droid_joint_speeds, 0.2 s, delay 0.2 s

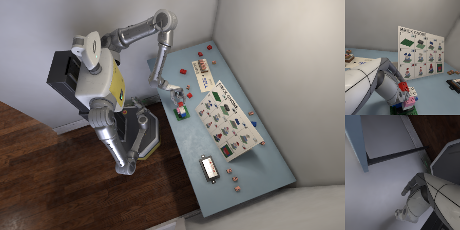R joints 6 36 -74 108 -76 33 -125, 141 90 719, -55 76 34, 21 52 -83, 26, tips 14 21 134, 16 81 135, 7 47 80, -11 44 71. L joints 117 24 -115 132 -155 70 16, 495 -69 889, 22 -70 -68, -95 -31 0, 15, tips 15 -29 134, 17 -71 135, 7 -49 68, -11 -47 60. Torso joints 622. Base. Camera 472 -629 1959, -3 41 -91, 100 -4 -5

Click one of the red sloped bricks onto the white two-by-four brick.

[0.00, 0.00, 0.00, 0.00, 0.00, 0.00, 0.00, 0.75, 0.000, 0.000, 0.000, 0.000, 0.000, 0.000, 0.000, 0.000, 0.000, 0.000, 0.000, 0.000, -0.04, -0.03, 0.00, -0.03, -0.02, 0.01, 0.00, 1.00, 0.000, 0.000, 0.000, 0.000, 0.000, 0.000, 0.000, 0.000, 0.000, 0.000, 0.000, 0.000, 0.000, 0.000, 0.000, 0.00]
